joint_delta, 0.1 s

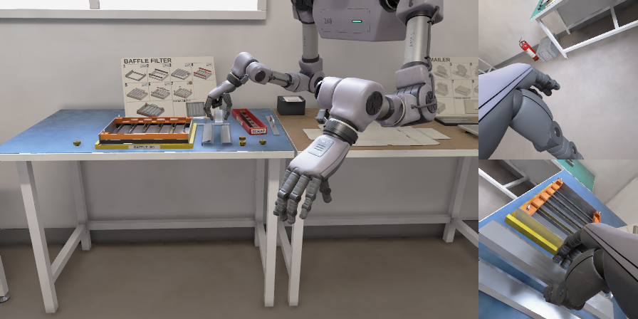R joints -24 11 130 -11 -75 38, 337 -351 862, 1 1 -100, 86 -50 0, 36, tips 15 21 124, 23 72 125, 5 72 125, -12 41 57, -27 38 53. L joints 22 22 84 23 -70 -2, 593 425 885, 0 0 -100, -100 0 0, 96, tips 15 12 123, 26 -105 124, 5 -106 125, -16 -106 122, -40 -102 103. Torso joints 480. Base. Camera 1071 927 1225, -51 -79 -34, -84 54 1

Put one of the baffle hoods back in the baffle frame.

R576575465569462529485t501511498i500494499m500495498r500500500l500500500 L500500500500500500500 B500500500
